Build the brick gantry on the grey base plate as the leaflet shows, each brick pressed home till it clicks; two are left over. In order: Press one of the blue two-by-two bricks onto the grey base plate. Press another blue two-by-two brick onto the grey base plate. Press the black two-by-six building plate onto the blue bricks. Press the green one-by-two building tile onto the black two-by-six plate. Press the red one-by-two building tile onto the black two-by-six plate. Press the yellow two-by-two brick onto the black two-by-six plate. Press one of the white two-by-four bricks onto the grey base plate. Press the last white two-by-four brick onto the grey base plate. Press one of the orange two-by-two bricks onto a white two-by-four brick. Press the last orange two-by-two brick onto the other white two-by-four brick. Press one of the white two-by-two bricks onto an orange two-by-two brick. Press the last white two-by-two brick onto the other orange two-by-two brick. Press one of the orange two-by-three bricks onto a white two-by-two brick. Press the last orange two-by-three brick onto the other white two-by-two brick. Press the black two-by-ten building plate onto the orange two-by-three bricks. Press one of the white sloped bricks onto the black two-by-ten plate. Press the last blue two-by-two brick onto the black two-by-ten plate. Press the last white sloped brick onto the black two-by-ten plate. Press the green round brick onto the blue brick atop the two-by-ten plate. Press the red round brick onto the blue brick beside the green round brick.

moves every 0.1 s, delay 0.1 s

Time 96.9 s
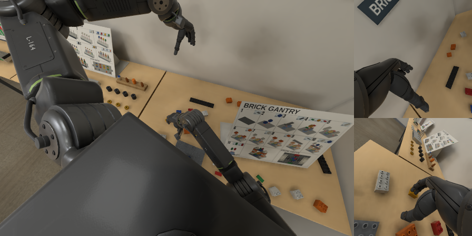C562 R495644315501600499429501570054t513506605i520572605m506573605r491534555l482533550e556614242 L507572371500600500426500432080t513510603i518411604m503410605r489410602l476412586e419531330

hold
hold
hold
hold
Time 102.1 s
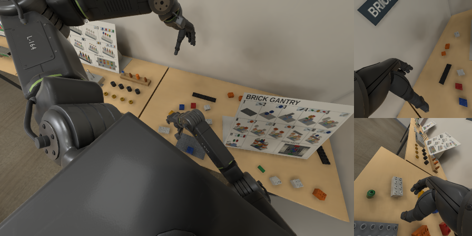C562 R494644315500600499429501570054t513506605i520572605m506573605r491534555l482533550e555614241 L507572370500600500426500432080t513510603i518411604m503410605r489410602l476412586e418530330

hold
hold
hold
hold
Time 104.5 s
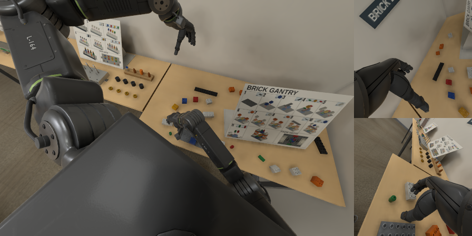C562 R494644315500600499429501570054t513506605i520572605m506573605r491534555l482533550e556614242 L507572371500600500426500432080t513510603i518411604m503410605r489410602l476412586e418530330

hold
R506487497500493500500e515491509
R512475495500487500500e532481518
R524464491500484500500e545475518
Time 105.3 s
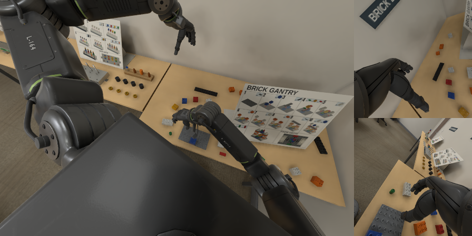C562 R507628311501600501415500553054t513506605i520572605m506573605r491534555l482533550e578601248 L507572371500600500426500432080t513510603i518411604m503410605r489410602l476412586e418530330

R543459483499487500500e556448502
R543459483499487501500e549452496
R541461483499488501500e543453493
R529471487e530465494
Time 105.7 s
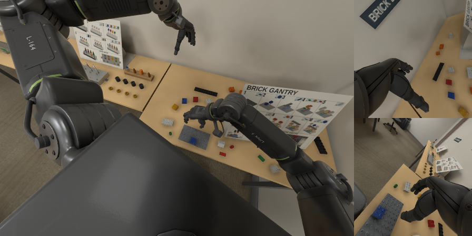C562 R522614305501600501408500539054t513506605i520572605m506573605r491534555l482533550e595586247 L507572371500600500426500432080t513510603i518411604m503410605r489410602l476412586e418531330

R516483492499495500500
hold
hold
hold
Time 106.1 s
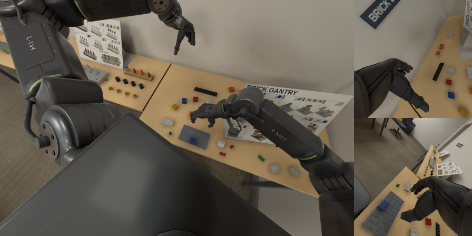C562 R525611304501600500407501537054t513506605i520572605m506573605r491534555l482533550e599581247 L506572371500600500426500432080t513510603i518411604m503410605r489410602l476412586e418531330

hold
hold
R500498497500499501500
R500496496501497503500e504495498
R500492495502494506500e508489497
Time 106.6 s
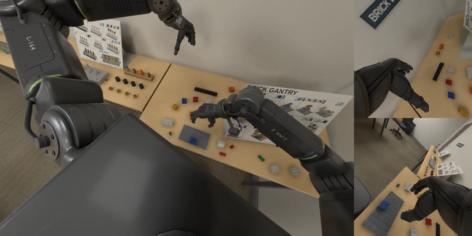C562 R524611304500600500407500536054t513506605i520572605m506573605r491534555l482533550e599580246 L506572371500600500426500432080t513510603i518411604m503410605r489410602l476412586e418531330

R500487494503492510500e513483495
R500482494504491513500e516478493
R502476495505491517500e518474490
R504469498508493520500e520470486
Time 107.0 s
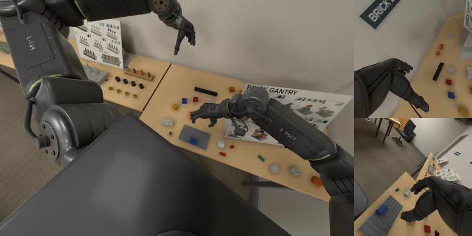C562 R524607303489599503405489528054t513506605i520572605m506573605r491534555l482533550e604573244 L506572371500600500426500432080t513510603i518411604m503410605r489410602l476412586e418530330

R508461502511497522500e522466482
R514454509514502524500e523462478
R523447518517509525500e522458475
R534441528519517524500e521459470
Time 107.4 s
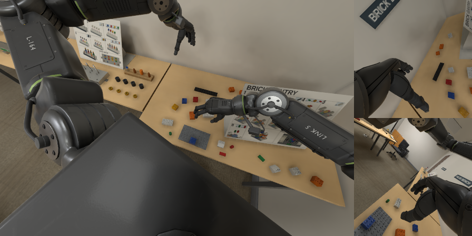C562 R526594304465593514410463521054t513506605i520572605m506573605r491534555l482533550e611561238 L506572371500600500426500432080t513510603i518411604m503410605r489410602l476412586e418531330

R549437536521527521500e520457464
R566437542521536518500e517458461 Le501501501
R585439543520545513500e513458457
R604445539515552508500e511460453
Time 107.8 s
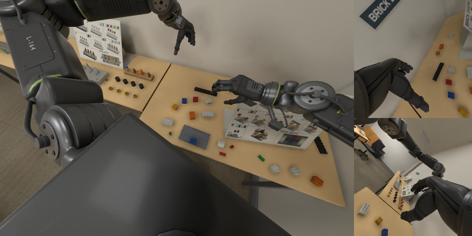C562 R545571319456574551433435537054t513506605i520572605m506573605r491534555l482533550e617547226 L506572371500600500426500432080t513510603i518411604m503410605r489410602l476412586e418531330

R620454528509558504500e507464453
R631465512501560502500e504468451
R634479493493560502500e501472451
R630493472485558502500e498475452
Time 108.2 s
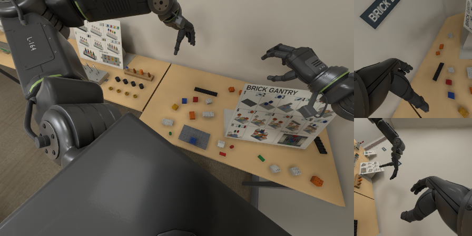C562 R586558327494570571470431565054t513506605i520572605m506573605r491534555l482533550e619536210 L506572371500600500426500432080t513510603i518411604m503410605r489410602l476412586e418531330

R617504454479553504500e496480455
R599513439474546507500e495486456
R578520431471539511500e494490460
R556524428470531513500e493492465
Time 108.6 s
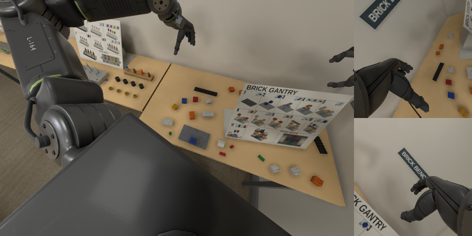C562 R619561313521583551511446583054t513506605i520572605m506573605r491534555l482533550e617531195 L506572371500600500426500432080t513510603i518411604m503410605r489410602l476412586e418531331

R536524430471523515500e493495469
R519522435473516516500e494498474
R507519443476511516500e495500478
R499515453481507515500e495499483
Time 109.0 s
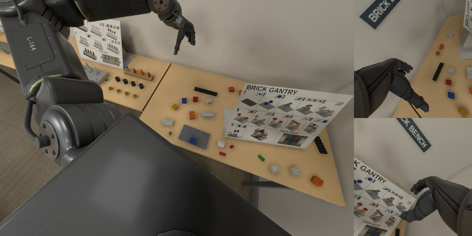C562 R632570288513598515542481589054t513506605i520572605m506573605r491534555l482533550e615530185 L506572371500600500426500432080t513510603i518411604m503410605r489410602l476412586e418531331

R495511464485504513500
R495507475489502510500
R496503485
hold
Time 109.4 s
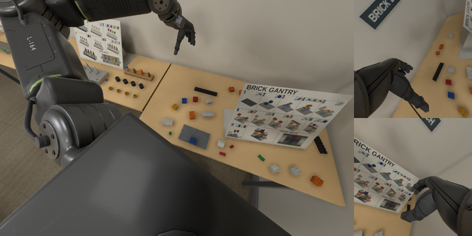C562 R630573278501600501546499589054t513506605i520572605m506573605r491534555l482533550e614530181 L506571371500600500426500432080t513510603i518411604m503410605r489410602l476412586e418531331

hold
hold
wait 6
Lr500506501l500501500
Li501500500m501500500r500528499l501515506
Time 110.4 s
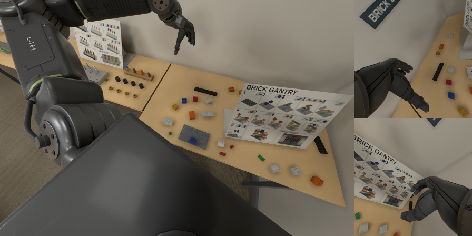C562 R630573277500600500546500589054t513506605i520572605m506573605r491534555l482533550e614530181 L506571371500600500426500432080t513510603i518411604m503410605r489410602l476412586e418531331

Li502500500m502500500r501552479l504541500
Lr502549457l506553479
Lr500528459l504538462
Lr500505475l501515466
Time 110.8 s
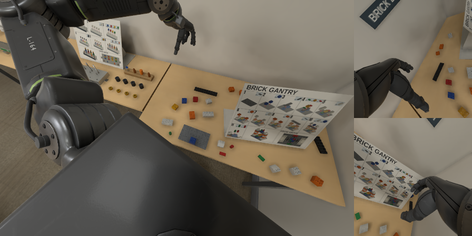C562 R630573277500600500546500589054t513506605i520572605m506573605r491534555l482533550e614530181 L506571371500600500426500432080t513510603i520411604m505410605r491467566l482466570e418531331

Lr501500493l500501483
Ll500500494
L501500498500501500500t500495501i500508501m500505500r501500496l501500497
L503502496500504500500t500490501i500513501m500511500
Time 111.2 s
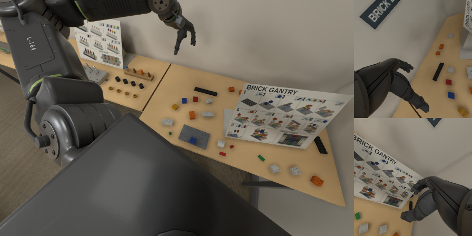C562 R630573277500600500546500589054t513506605i520572605m506573605r491534555l482533550e614530181 L506571371500600500426500432080t513511603i520411604m505411605r491467559l482467552e418531331

L506513494500507500500t500489501i500514501m500512500
L507531493500512500500t500488500i500504500m500512500
L507549493500516500500t500495500i500504500m500505500e502519506
R499500500 L505561494500518500500t500495500m500504500e502526507
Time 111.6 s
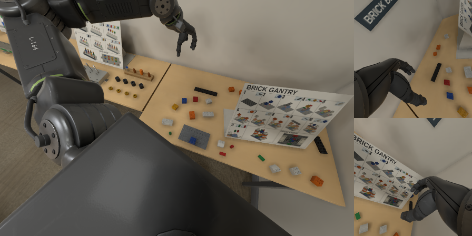C562 R630573277500600500546500589054t513506605i520572605m506573605r491534555l482533550e614530181 L509577369499600500421499439060t513497604i520424606m505425605r492466555l482467551e419533332

L504566495500519499500t500491500i500505500m500504500l500500499e504523507
L502567496500519499500t500498500i500501500m500502500
L502567496500520499500t500493500i500503500m500504500e509520508
R499499498 L501567496500520499500t500503500i500499500m500499500e514522510
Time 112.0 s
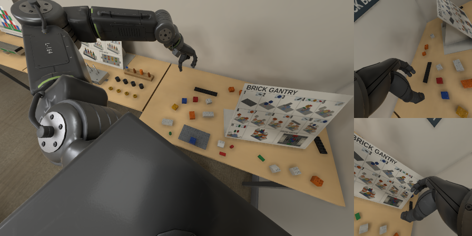C562 R630573277500600500546500589054t513506605i520572605m506573605r491534555l482533550e614530181 L510601368499600500408499460050t513491605i520428606m505428605r492466555l482467550e421540334

L501568497501520499500m500499500
R499499499 L500568498501519499500
L500568499501519499500
L499568499501519500500
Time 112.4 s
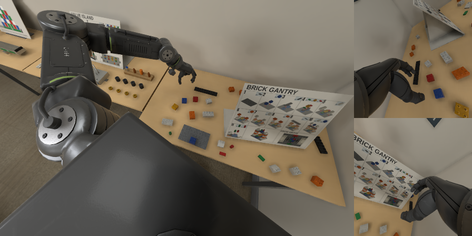C562 R630572277500600500546500589054t513506605i520572605m506573605r491534555l482533550e614530181 L511620367500600500402500479053t513493605i520427606m505427605r492466555l482467550e426548338

L499565499501518500500
L499558499500516499500
L499546499500513499500
L499532499
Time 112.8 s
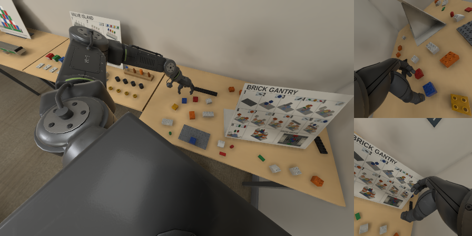C562 R630573277500600500546500589054t513506605i520572605m506573605r491534555l482533550e614530181 L511641367500600500400500499054t513494605i520427606m505427605r492466555l482467550e433559340

L499520499501504500500
hold
hold
hold
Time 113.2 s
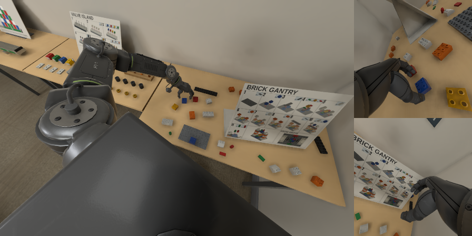C562 R630572277500600500546500589054t513506605i520572605m506573605r491534555l482533550e614530181 L511648367500600500400500505054t513494605i520427606m505427605r492466555l482467550e435563340

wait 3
L499500500
hold
hold
L500499500
hold
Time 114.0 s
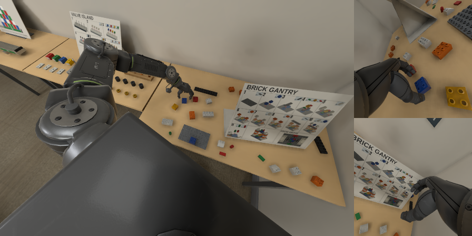C562 R630572277500600500546500589054t513506605i520572605m506573605r491534555l482533550e614530181 L511648368500600500400500505054t513494605i520427606m505427605r492466555l482467550e435563340

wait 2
L499505498500500499500t500495500i500504500m500505500
L498510497e504504500
L498514497i500504500m500505500
L498514498t500496500i500504500m500505500
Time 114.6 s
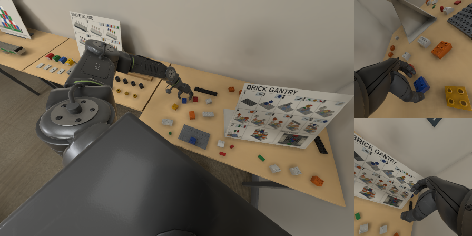C562 R630573277500600500546500589054t513506605i520572605m506573605r491534555l482533550e614530181 L510652367501600500400501505045t513489605i520431606m505432605r492466555l482467550e435564340

L499511498t500496500i500505500m500505500
L499506499t500496500i500505500m500505500
L499503499t500496500i500505500m500505500
Lt500496500i500505500m500505500
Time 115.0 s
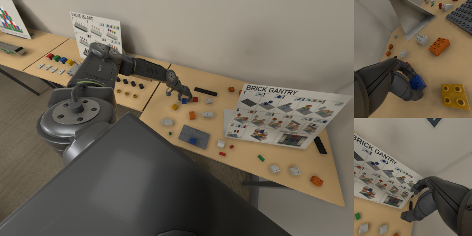C562 R630573277500600500546500589054t513506605i520572605m506573605r491534555l482533550e614530181 L510654367501600500400501505034t513485605i520437606m505439605r492466555l482467550e436566339

Lt500496500i500506500m500505500
Lt500496500i500506500m500505500
Lt499500500i500506500m500501500
Lt500496499i500502499m500502499
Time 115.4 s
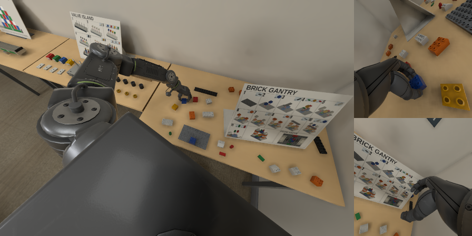C562 R630573277500600500546500589054t513506605i520572605m506573605r491534555l482533550e614530181 L510655367501600500400501505029t513484605i520442606m505442606r492466555l482467550e436566340

Lt501487497i500505498m500505498r500500499l500500499
Lt502479495i499508498m500509497r500500497l500500498
Lt502478494i499510497m500510496l501500498
Li499511497l501500498
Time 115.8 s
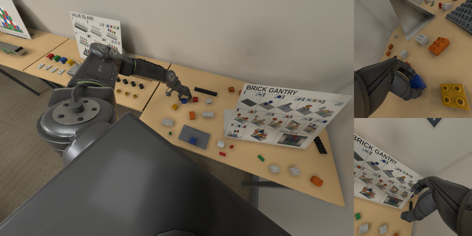C562 R630573277500600500546500589054t513506605i520572605m506573605r491534555l482533550e614530181 L510655367501600500400501505026t513481604i520442605m506442605r492466553l482467548e436566339

Lt502479494m499511496r500500498l501499498
Lr500500498l500500498
L500494499500501500500r500500498l500500498
L500486499500503500500
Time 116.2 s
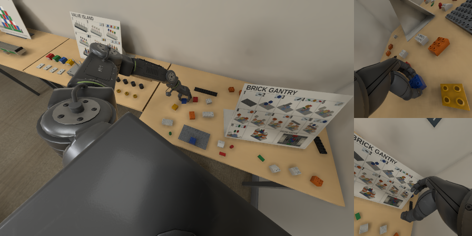C562 R630573277500600500546500589054t513506605i520572605m506573605r491534555l482533550e614530181 L510654367500600500400500505026t513482604i520443605m505443605r492466550l482467546e436566339

L501478495500510500500r500500498l500500498
L503475487500520500500
L505476478500528500500
L508480471500534500500i498511497r499499499l500499499
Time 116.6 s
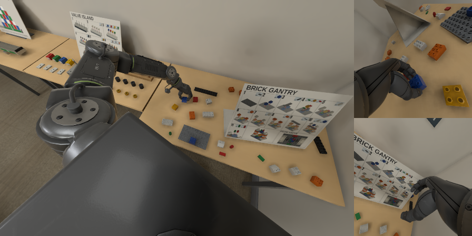C562 R630573277500600500546500589054t513506605i520572605m506573605r491534555l482533550e614530181 L512646363500600500404500526026t513482604i520443605m505443605r492466549l482467544e435564340

L509485466500536500500e511498504
L510488463499537500500e516500505
L510491462499537500500e520500506
L509493462499537500500r500499499l500499499e522500506
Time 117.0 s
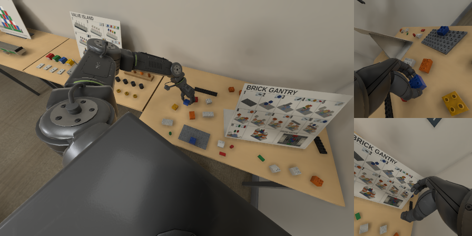C562 R630573277500600500546500589054t513506605i520572605m506573605r491534555l482533550e614530181 L515643351500600500422500563026t513482604i520443605m505443605r491465548l482466543e438563341

L510495461499537500500
L509496461500537500500
L510497461500537500500
L510498462500537500500
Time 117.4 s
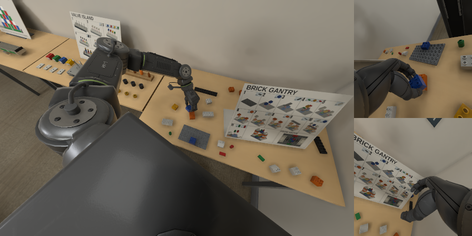C562 R630573277500600500546500589054t513506605i520572605m506573605r491534555l482533550e614530181 L517641340500600500450500587026t513482604i520443605m505443605r491465547l482465543e446564343

L510499462499537500500
L510501462499537500500e537502503
L509502462499537501500e538504501
L510503462500537500500e540503500
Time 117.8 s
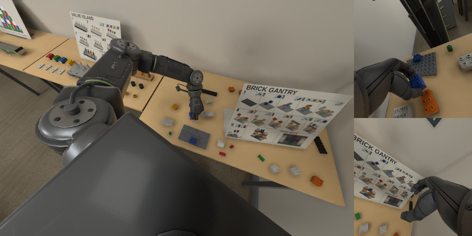C562 R630573277500600500546500589054t513506605i520572605m506573605r491534555l482533550e614530181 L521642327500600499495501600026t513482604i520443605m505443605r491465547l482465543e456565343

L509505463500536500500e543499499
L508508465500534500500e545495498
L507510471500530500500e545495496
L504512480500524501500e536496495
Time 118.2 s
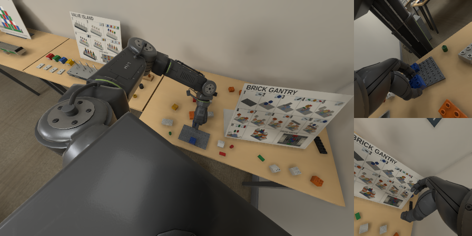C562 R630573277500600500546500589054t513506605i520572605m506573605r491534555l482533550e614530181 L524644317500600499529501596026t513482604i520443605m505443605r491465547l482465543e470564343

L502513488500516500500
L500513494
L499510497
L499507499
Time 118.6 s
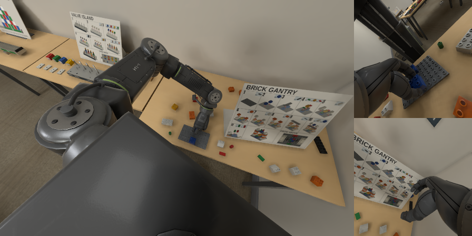C562 R630573277500600500546500589054t513506605i520572605m506573605r491534555l482533550e614530181 L525649314499600499542501591026t513482604i520443605m505443605r491465547l482465543e476565342

hold
hold
L499500500
hold
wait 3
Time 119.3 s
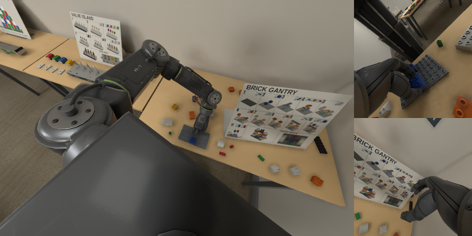C562 R630573277500600500546500589054t513506605i520572605m506573605r491534555l482533550e614530181 L525649314500600499542501591026t513482604i520443605m505443605r491465547l482465543e476566341

hold
hold
hold
L498500500
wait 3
L500503499501501501500
L501506498
L501507497
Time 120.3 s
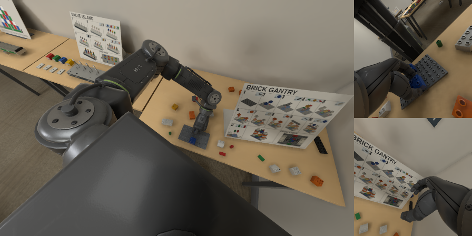C562 R630573277500600500546500589054t513506605i520572605m506573605r491534555l482533550e614530181 L525650314499600500542501591026t513482604i520443605m505443605r491465547l482465543e477566341

L501506497501500500500t502478494m500509497r500499499
L500504499
hold
L500501500
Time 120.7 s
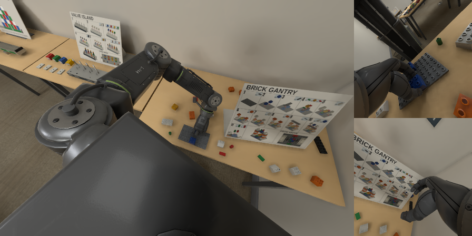C562 R630573277500600500546500589054t513506605i520572605m506573605r491534555l482533550e614530181 L525652313499600501542500591026t513481604i520443605m505443605r492464547l482465542e478567341

hold
L500501498
L499502497
L497502497
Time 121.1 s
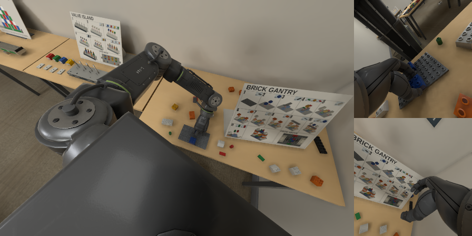C562 R630573277500600500546500589054t513506605i520572605m506573605r491534555l482533550e614530181 L526652313499600501542500591026t513482604i520443605m505443605r492464547l482465542e478567341

L496501499
L497502500
L499503501
L499505501
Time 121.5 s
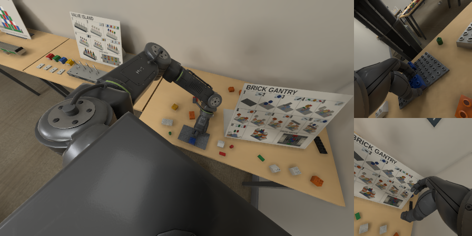C562 R630573277500600500546500589054t513506605i520572605m506573605r491534555l482533550e614530181 L525652313499600501542500591026t513481604i520443605m505443605r492464547l482465542e478567341

L499508501
L499510501
L499511501
hold
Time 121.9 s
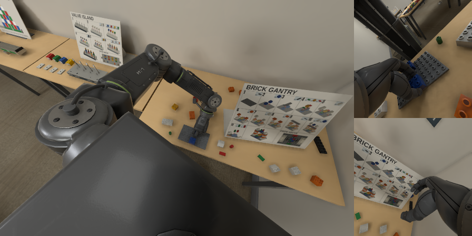C562 R630573278500600500546500589054t513506605i520572605m506573605r491534555l482533550e614530182 L525654313499600501542500591026t513481604i520443605m505443605r492464547l482465542e479569341

hold
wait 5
Ri500501501m500499500
Rt499496500i498506501m499491498
Rt499490500i496511500m498472483
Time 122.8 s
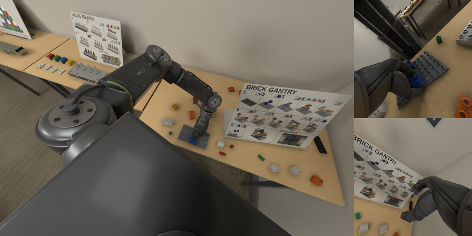C561 R630573278500600500546500589055t513506605i520573605m506572605r491534555l482533550e614530182 L526654314499600500542500591026t513481604i520443605m505443605r492464547l482465542e479569341

Rt500486499i495514499m499466467
Rt500487499i495511498m501475464
hold
Rm501497490
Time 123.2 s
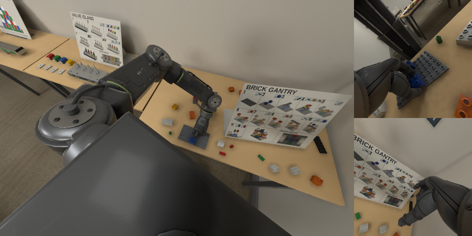C561 R630573278500600500546500589060t513491604i514588604m505538571r491534555l482533550e614530182 L526654314499600500542500591026t513481604i520443605m505443605r492464547l482465542e479569341

Rm500499495
Rm500500496
L499505501t500489498i500505499m500505499
L499502501t500501500i500501500m500501500
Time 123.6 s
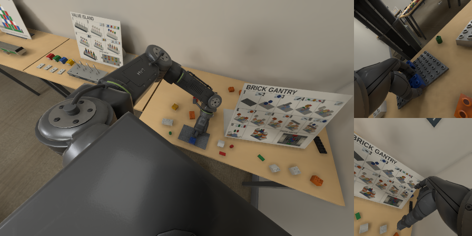C561 R630573278500600500546500589061t513489603i513589604m505536563r491534555l482533550e614530182 L526654314499600500542500591026t513481604i520443605m505443605r492464547l482465542e479569341

L499501501i500499500m500499500
L499500501t500501500i500498500m500498500
L499499501t500502500i500497500m500498500
L499498500t500503500i500497500m500497500e503497500
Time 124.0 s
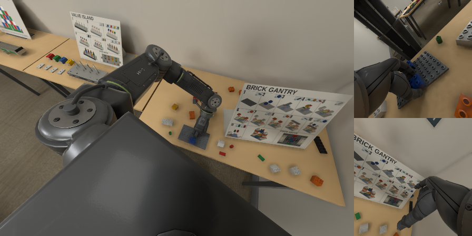C562 R630573278500600500546500589061t513489603i513589604m505537562r491534555l482533550e614530181 L525654313499600500542500591030t513483604i520441605m505441605r492464547l482465542e478569340

L498492500500499500500t500507500i500492500m500491500r500501503l500501503e500492502
L498482500500496500500t500505500m500491500
L498471500500489500500m500494500r500502506l501502505
L499460500500479500500m500499500r500501503l500501502
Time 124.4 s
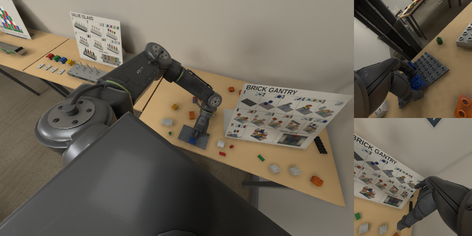C562 R630573277500600500546500589061t513489603i513589604m505537562r491534555l482533550e614530181 L525650313499600501540500592043t513489605i520433605m505432605r492465549l482466545e476565342

L498453502500471500500
L498449504500466500500r500500502l500500501e460470510
L497447505499464500500e459470507
L497447506499463500500t499500500e457469505
